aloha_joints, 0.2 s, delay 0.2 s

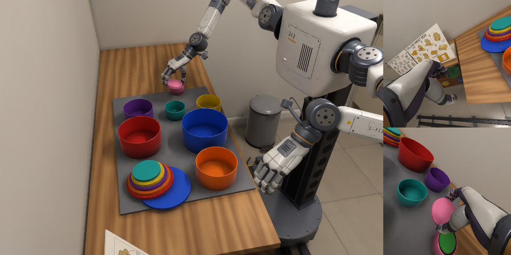R joints 23 103 -65 119 -7 -17 102, 425 -462 120, 22 2 -98, 98 1 22, 78, tips 15 1 125, 24 93 125, 6 94 125, -10 43 56, -22 42 51. L joints 69 79 -63 123 65 -70 46, 500 340 272, 0 0 -100, -100 0 0, 62, tips 15 -8 124, 21 -85 126, 4 -85 125, -12 -87 121, -27 -88 109. Torso joints 766. Base. Camera 952 745 935, -35 -68 -64, -89 46 -1
[1.200, 1.382, -1.094, 2.144, 1.126, -1.230, 0.796, 0.65, 0.015, -0.008, 0.124, 0.021, -0.085, 0.126, 0.004, -0.085, 0.125, -0.012, -0.087, 0.121, -0.027, -0.088, 0.109, 0.395, 1.790, -1.126, 2.083, -0.124, -0.303, 1.786, 0.81, 0.015, 0.001, 0.125, 0.024, 0.093, 0.125, 0.006, 0.094, 0.125, -0.010, 0.043, 0.056, -0.022, 0.042, 0.051, 0.766, 0.000, 0.000, 0.000]

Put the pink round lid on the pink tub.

[1.200, 1.381, -1.094, 2.143, 1.125, -1.232, 0.796, 0.65, 0.015, -0.008, 0.124, 0.021, -0.086, 0.126, 0.004, -0.085, 0.125, -0.012, -0.086, 0.121, -0.027, -0.088, 0.109, 1.022, 1.874, -1.794, 1.980, -0.770, -0.134, 2.269, 0.66, 0.016, 0.025, 0.124, 0.023, 0.081, 0.126, 0.006, 0.082, 0.124, -0.010, 0.043, 0.056, -0.022, 0.042, 0.052, 0.766, 0.000, 0.000, 0.000]
